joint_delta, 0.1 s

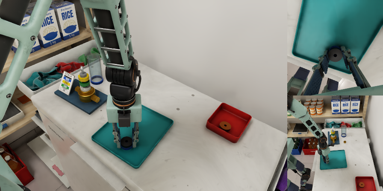R joints 4 33 13 129 -22 21 -17, 396 41 27, 0 -1 -100, 69 -72 1, 36. Torso joints 412. Base. Camera 97 -269 605, 58 48 -66, 65 -76 3

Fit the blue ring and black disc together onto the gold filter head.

R500500500500500500500490 B500500500
